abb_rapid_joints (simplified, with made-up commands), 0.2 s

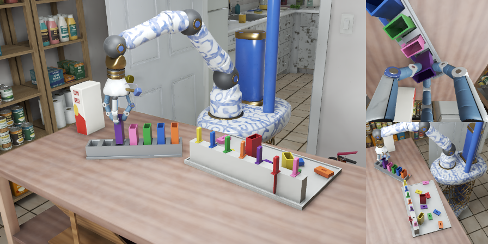R joints 7 34 -6 69 0 75 13, 599 -118 1110, 3 -6 -100, 91 -42 5, 26, tips 0 -21 146, 18 10 146, -19 10 146. Torso joints 580. Base. Camera 1477 826 1611, -74 -56 -38, -59 81 -4
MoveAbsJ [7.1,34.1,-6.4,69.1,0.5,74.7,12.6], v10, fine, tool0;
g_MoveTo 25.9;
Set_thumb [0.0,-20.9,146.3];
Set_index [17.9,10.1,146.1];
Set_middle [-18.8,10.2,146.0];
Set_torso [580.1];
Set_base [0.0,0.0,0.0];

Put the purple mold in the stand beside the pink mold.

MoveAbsJ [7.0,34.5,-6.4,71.5,0.5,71.9,12.7], v80, fine, tool0;
g_MoveTo 11.3;
Set_thumb [0.0,-10.8,142.2];
Set_index [5.9,2.5,140.1];
Set_middle [-7.4,2.6,140.7];
